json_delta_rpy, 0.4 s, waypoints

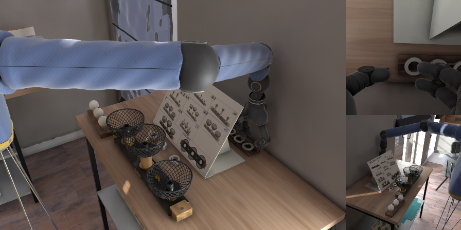R 958 -354 66, 3 0 -100, 4 100 1, 42, tips 0 -33 159, 15 32 160, -15 32 160. Base. Camera 179 -1085 877, 42 72 -55, 86 -51 -2

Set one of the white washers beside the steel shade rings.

{"arm": {"position": {"x": 8.2, "y": 22.6, "z": -2.4}, "rotation": {"roll": 0.0, "pitch": -0.1, "yaw": 0.1}, "thumb": {"thumb_x": 0.0, "thumb_y": -0.1, "thumb_z": -0.4}, "index": {"index_x": 0.0, "index_y": 0.2, "index_z": 0.0}, "middle": {"middle_x": 0.0, "middle_y": 0.2, "middle_z": 0.0}}}
